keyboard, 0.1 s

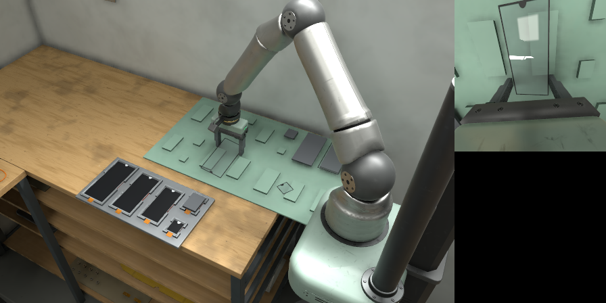R -6 972 1053, 0 100 0, -88 0 48, 76. Base. Camera 990, -1 69 73, 100 1 0

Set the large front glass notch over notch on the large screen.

> a3 w2
